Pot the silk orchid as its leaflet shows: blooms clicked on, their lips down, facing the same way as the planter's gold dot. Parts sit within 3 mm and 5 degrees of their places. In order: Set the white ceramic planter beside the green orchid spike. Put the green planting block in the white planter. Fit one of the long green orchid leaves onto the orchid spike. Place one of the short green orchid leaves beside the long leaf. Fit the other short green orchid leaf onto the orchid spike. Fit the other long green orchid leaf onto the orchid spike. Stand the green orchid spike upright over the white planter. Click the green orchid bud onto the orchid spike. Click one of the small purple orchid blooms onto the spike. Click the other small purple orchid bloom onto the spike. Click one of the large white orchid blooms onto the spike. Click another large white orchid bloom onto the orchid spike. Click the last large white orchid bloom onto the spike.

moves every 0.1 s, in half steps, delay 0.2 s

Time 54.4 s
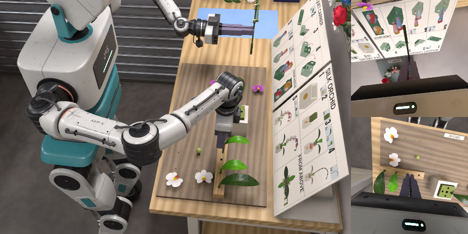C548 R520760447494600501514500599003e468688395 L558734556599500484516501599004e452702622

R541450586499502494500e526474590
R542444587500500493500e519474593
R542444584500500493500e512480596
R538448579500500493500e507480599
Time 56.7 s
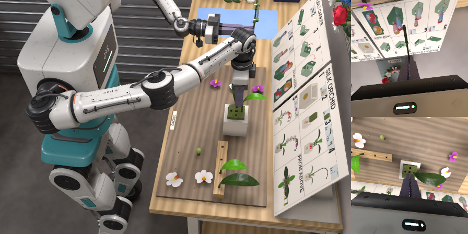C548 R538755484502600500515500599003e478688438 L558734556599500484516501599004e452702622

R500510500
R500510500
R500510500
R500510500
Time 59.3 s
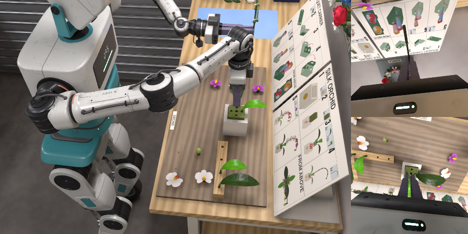C548 R535751482502600500515499599009e477685431 L558734557599500484516501599004e452702622

R428536424508500498500e463506376
R433540418508500498500e455514382
R450540410505500503500e456518405
R477538402499498509500e464522432
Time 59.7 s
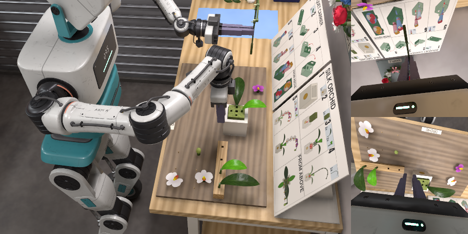C548 R520755467506600505515494599021e471684404 L558734556599500484516501599004e452702622

R500532401495498514500e474518456
R514526398492500516500 L502500501
R516518409491500513500
R511512435493500507500
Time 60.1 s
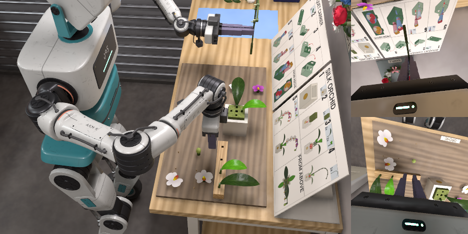C548 R514763447502600506515494599021e463688387 L558734556599500484516501599004e452702622

R505506460
R502502482497500501500
R501500496
hold
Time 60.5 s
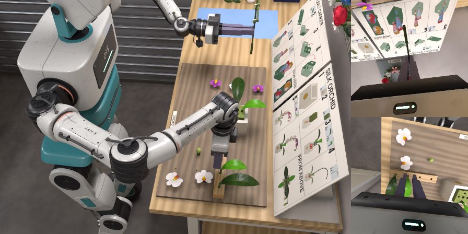C548 R516766432495600502515499599021e461690384 L559734557599500484516501599004e452702622

hold
hold
R502520501
R502540501
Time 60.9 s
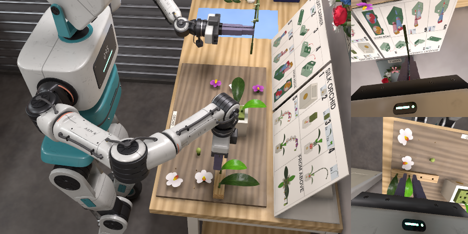C548 R516766431495600501515500599021e461690384 L559734557599500484516501599004e452702622

R500540500
R499528502
R500514500
hold
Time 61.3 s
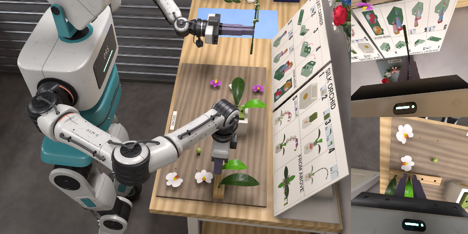C548 R517773431495600501515500599021e462693385 L559734556599500484516501599004e452702622

R500500500
R500500500500500500480
hold
hold
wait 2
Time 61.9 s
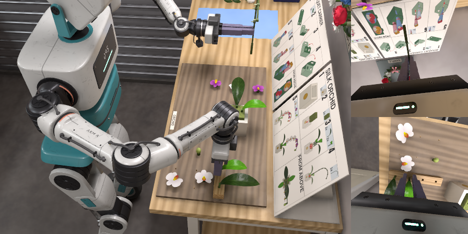C548 R517774431495600501515500599021e462694385 L559734557599500484516501599004e452702622

hold
R502498501
R502490501e502486504
R502480501e501482503
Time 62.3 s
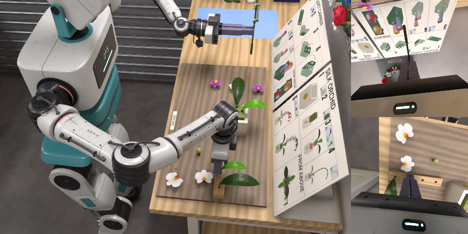C548 R516774431495600501515500599004e462694385 L558734557599500484516501599004e452702622

R503472499
R501472498
R501470498
R500468500
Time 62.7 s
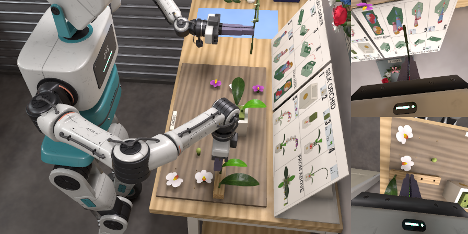C548 R517770432495600501515500599003e462691385 L558734557599500484516501599004e452702622

R500468500
R500474500
R500484500
R500494500
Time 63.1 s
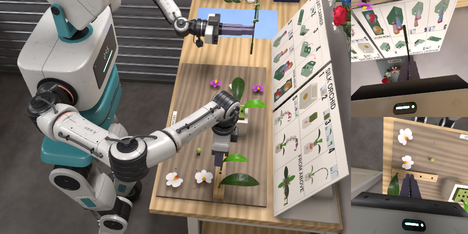C548 R517764431495600501515500599003e461689385 L558734557599500484516501599004e452702622

hold
hold
R507494522500484500500
R515488546503464499500
